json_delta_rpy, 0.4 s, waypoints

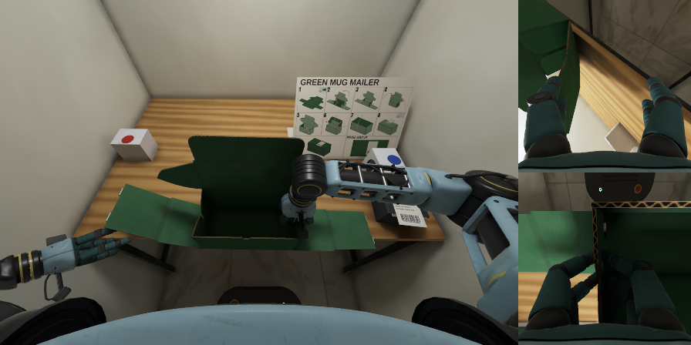R 337 -98 855, 0 0 -100, 0 100 0, 0, tips 19 -11 129, 19 1 128, -19 1 128, -19 -11 129. L 272 385 862, 52 -61 -61, -6 68 -73, 112, tips 19 66 131, 19 -66 131, -19 -66 131, -19 66 131. Base. Head 0 54. Camera 124 1 1386, 58 0 -81, 0 -100 0

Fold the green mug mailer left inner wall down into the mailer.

{"right": {"position": {"x": 0.1, "y": 0.2, "z": -1.5}, "rotation": {"roll": -0.2, "pitch": 0.3, "yaw": -0.3}, "thumb": {"thumb_x": -0.2, "thumb_y": 27.0, "thumb_z": -16.6}, "index": {"index_x": 0.0, "index_y": -34.4, "index_z": -32.3}, "middle": {"middle_x": 0.0, "middle_y": -35.5, "middle_z": -33.5}, "ring": {"ring_x": 0.0, "ring_y": 40.0, "ring_z": -31.8}}, "left": {"position": {"x": 2.4, "y": -32.3, "z": 48.1}, "rotation": {"roll": 0.6, "pitch": 12.3, "yaw": -15.6}, "thumb": {"thumb_x": 0.0, "thumb_y": -0.9, "thumb_z": -0.1}, "index": {"index_x": 0.0, "index_y": 0.1, "index_z": 0.0}, "middle": {"middle_x": 0.0, "middle_y": -1.3, "middle_z": -0.7}, "ring": {"ring_x": 0.0, "ring_y": -0.1, "ring_z": 0.6}}, "base": {"forward": 0.5, "left": 0.0, "turn_left": 0.0}, "head": {"pan": 0.1, "tilt": -0.1}}
